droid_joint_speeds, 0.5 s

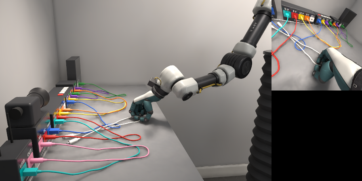R joints 27 6 58 -29 -62 85, 573 -376 779, 23 7 -97, 28 -96 0, 0, tips 18 36 104, 19 59 105, 6 43 73, -10 40 66, -21 39 59. Torso joints 384. Base. Camera 1056 277 1132, -56 -78 -26, -81 58 0

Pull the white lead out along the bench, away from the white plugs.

[0.01, 0.00, -0.04, 0.00, 0.02, 0.01, 1.00, -0.001, 0.007, 0.004, 0.001, -0.012, 0.005, 0.000, 0.000, 0.000, 0.000, 0.000, 0.000, 0.000, 0.000, 0.000, 0.000, 0.000, 0.000, 0.000]
